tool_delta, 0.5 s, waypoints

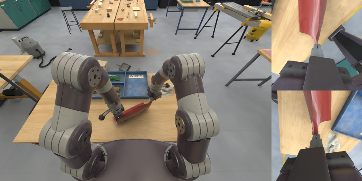R 124 664 436, -1 100 7, -51 -6 86, 2. L -114 664 290, 0 100 0, 51 0 -86, 2. Base. Head 0 52. Camera 1689, 0 79 61, 100 0 0

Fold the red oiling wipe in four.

R500450538504502500498 L500546541500500500498 B500500500
